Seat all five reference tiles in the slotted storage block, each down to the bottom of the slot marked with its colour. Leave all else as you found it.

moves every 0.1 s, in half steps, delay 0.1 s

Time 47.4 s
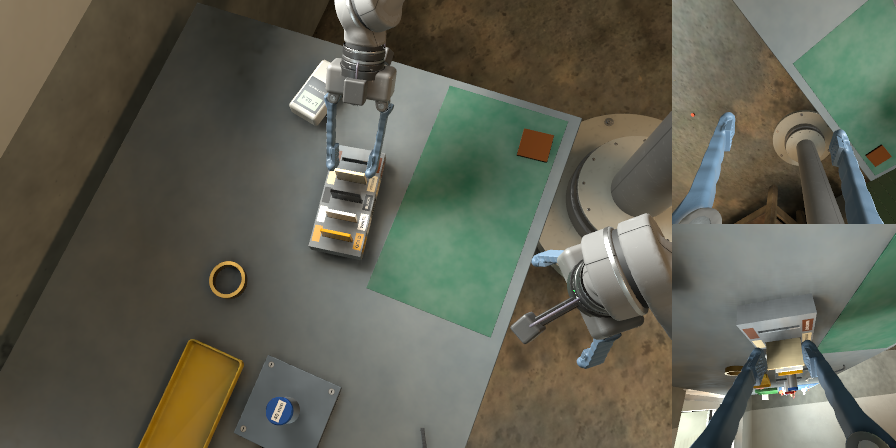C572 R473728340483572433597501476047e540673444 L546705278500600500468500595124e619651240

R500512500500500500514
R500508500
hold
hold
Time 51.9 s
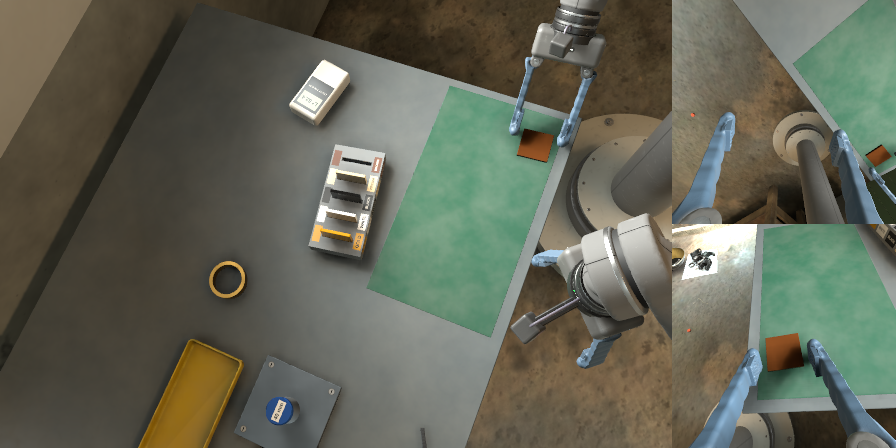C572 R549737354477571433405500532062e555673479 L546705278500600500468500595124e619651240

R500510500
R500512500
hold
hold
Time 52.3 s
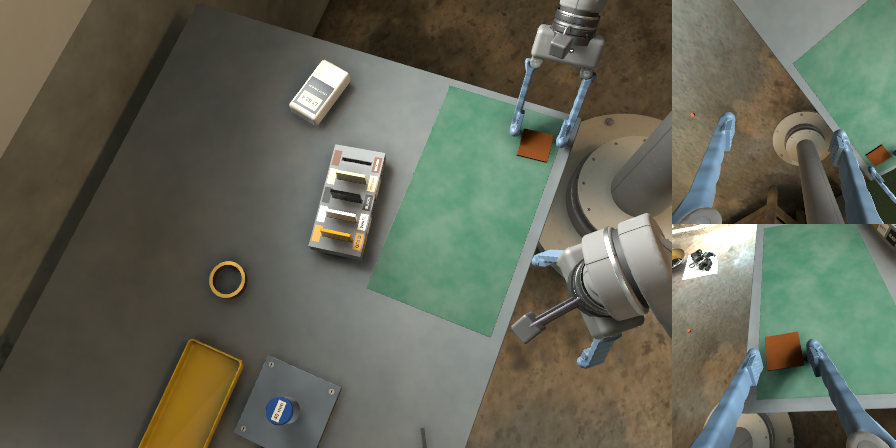C572 R550738354477570433405500532051e555674479 L546705278500600500468500595124e619651240

hold
hold
R498512501500500500493
hold
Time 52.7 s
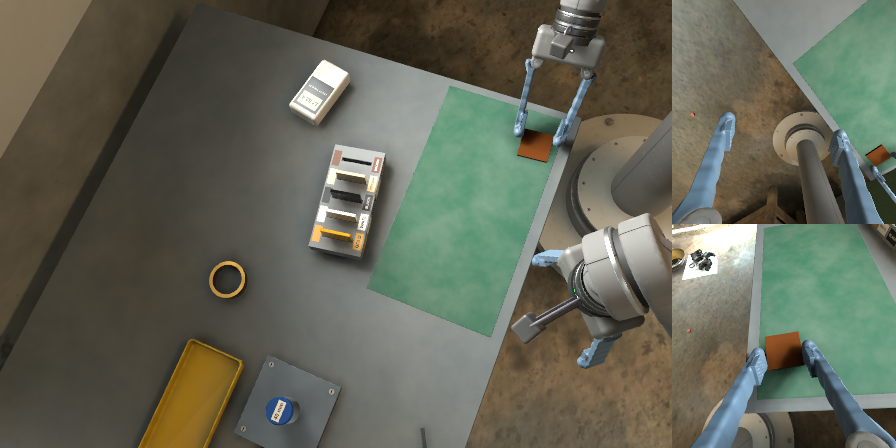C572 R550738354477570433405500532048e555674479 L546705278500600500468500595124e619651240

hold
R498512501502500499504
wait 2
R498504501
R498494501
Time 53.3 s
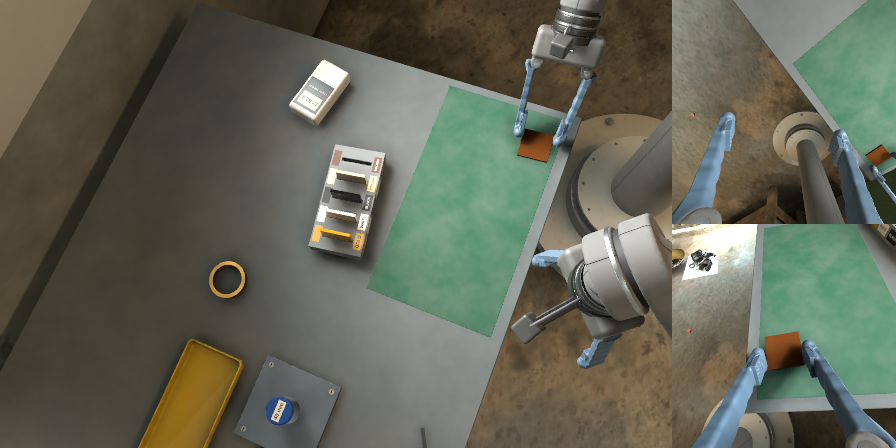C572 R550738354477570433405500532048e555674479 L546705278500600500468500595124e619651240

R498478501499504496500
R494458500496512489500
R487448500492524477500
R475446500491536465500
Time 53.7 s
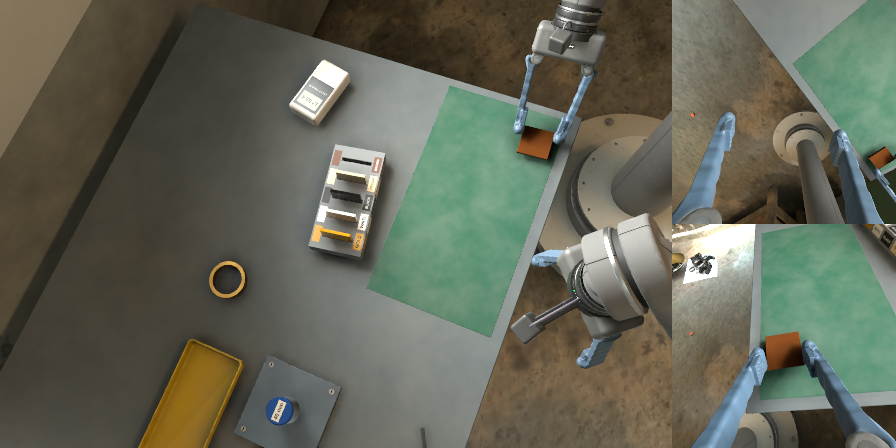C572 R549734354477571433407504536048e555673479 L546705278500600500468500595124e619651240

R460452499487548454500
R444456497484556446500e487484500
R429460496482560441500
R417464496482562441500
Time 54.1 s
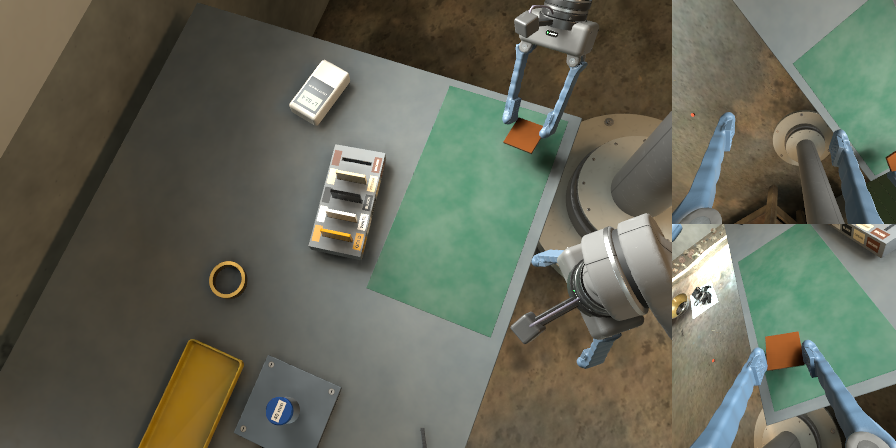C572 R542726354478572434424529558048e554671480 L546705278500600500468500595124e619651240

R408468495482564439500
R403472494482564439500
R401476495482564439500
R401480495482564441500
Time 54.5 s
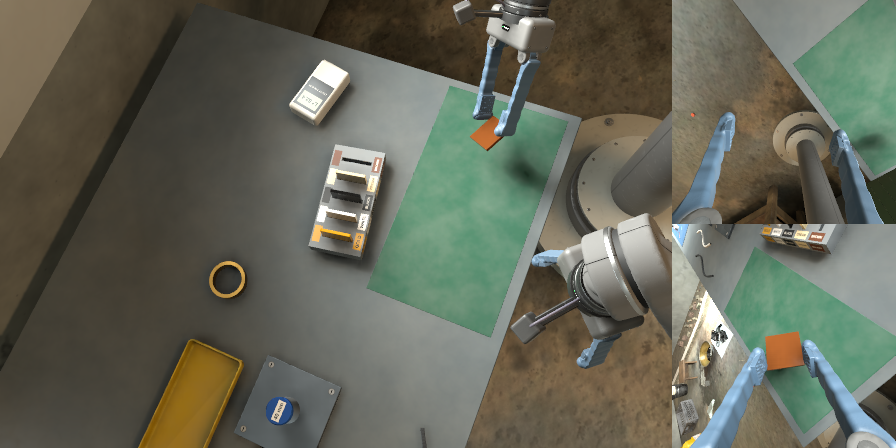C572 R527721353479572434463556574048e551668479 L546705278500600500468500595124e619651240

R401484495482564441500
R402488497484564440500
R404492496484566440500
R406496495482566441500
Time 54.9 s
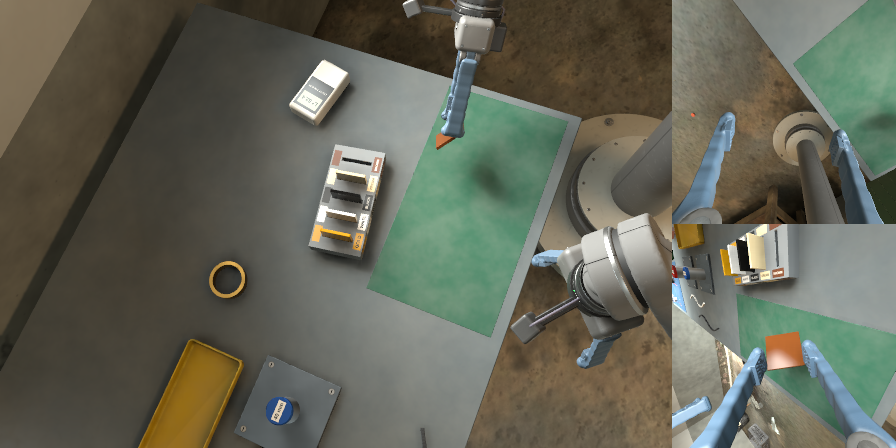C572 R511719352481573435512568572048e548667476 L546705278500600500468500595124e619651240

R406498495482566441500
R407500493482564441500
R407502493482564439500
R409502492482564439500
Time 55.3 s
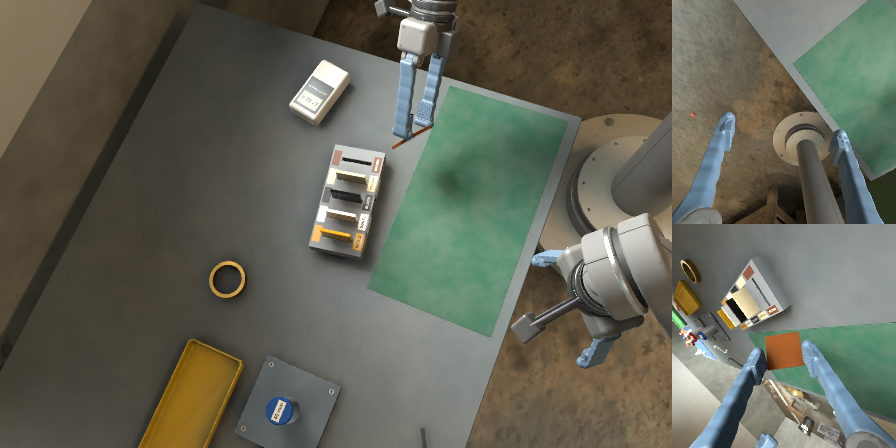C572 R496719351482573435559561553048e545668470 L546705278500600500468500595124e619651240

R413506493482564441500
R420510493482566441500
R430514493482566441500
R442516496482564441500
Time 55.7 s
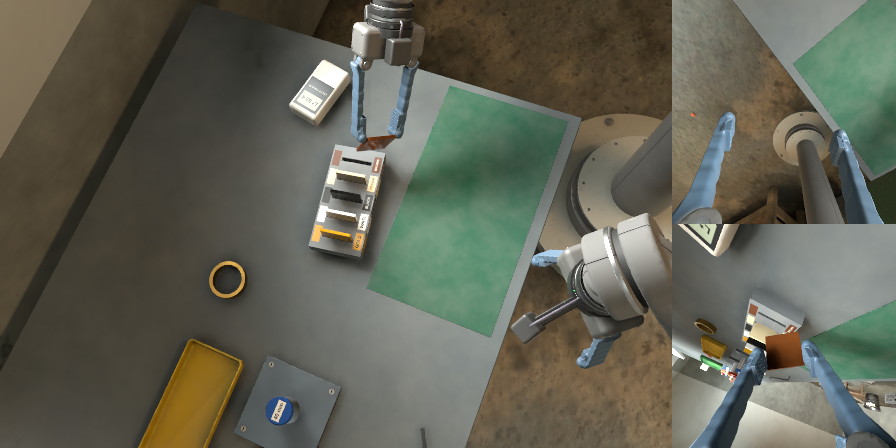C572 R482720350483573433590539519048e542668463 L546705278500600500468500595124e619651240

R456516495484560444500
R472516497486552452500
R484514497490540463500e494498489
R493510498494528475500
